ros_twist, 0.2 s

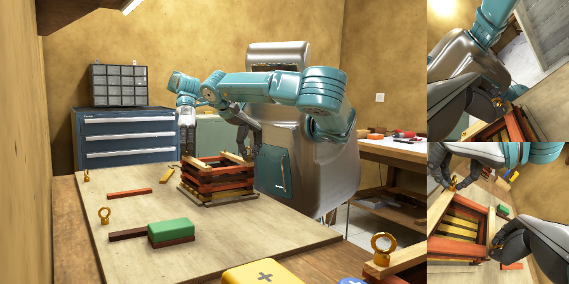R 503 12 141, 0 -1 -100, 49 87 0, 10, tips 15 35 124, 21 59 124, 4 62 125. L 375 152 141, 0 0 -100, 100 10 0, 9, tips 17 -37 123, 21 -59 124, 4 -62 125. Base. Camera 878 891 338, -46 -87 -18, -89 46 1

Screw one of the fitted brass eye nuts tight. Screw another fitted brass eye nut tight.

right_twist: {linear: {x: 0.005, y: 0.012, z: 0.003}, angular: {x: -0.02, y: -0.02, z: -1.52}}
right_gripper: {position: 0.000}
right_thumb: {thumb_x: -0.001, thumb_y: 0.018, thumb_z: -0.004}
right_index: {index_x: 0.000, index_y: -0.007, index_z: -0.001}
right_middle: {middle_x: 0.000, middle_y: 0.000, middle_z: 0.000}
left_twist: {linear: {x: 0.002, y: -0.007, z: 0.000}, angular: {x: -0.01, y: 0.02, z: -1.45}}
left_gripper: {position: 0.000}
left_thumb: {thumb_x: 0.000, thumb_y: -0.007, thumb_z: -0.003}
left_index: {index_x: 0.000, index_y: 0.000, index_z: 0.000}
left_middle: {middle_x: -0.002, middle_y: 0.005, middle_z: -0.001}
cmd_vel: {linear: {x: 0.000, y: 0.000}, angular: {z: 0.00}}
